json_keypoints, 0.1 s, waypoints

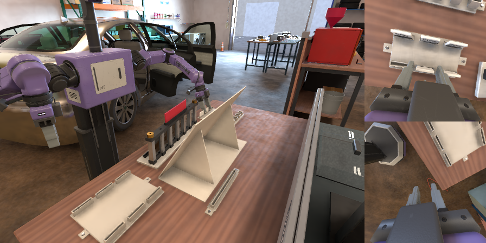R 370 -430 211, 0 0 -100, 91 -42 0, 29. L 480 423 35, 37 0 -93, -2 -100 -1, 56. Base. Camera 992 -650 537, -49 75 -45, 84 54 -1
{"right": {"points": [369.8, -429.7, 331.2, 347.9, -419.2, 211.1, 392.7, -440.1, 211.3]}, "left": {"points": [435.6, 423.5, 146.5, 478.8, 385.1, 34.6, 480.4, 461.5, 35.1]}, "base": [0.0, 0.0, 0.000]}

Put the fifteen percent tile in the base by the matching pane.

{"right": {"points": [370.2, -430.2, 331.1, 347.9, -419.3, 211.1, 392.7, -440.2, 211.1]}, "left": {"points": [435.2, 423.2, 146.5, 479.5, 410.9, 35.0, 479.7, 435.4, 35.0]}, "base": [0.2, 0.0, 0.001]}
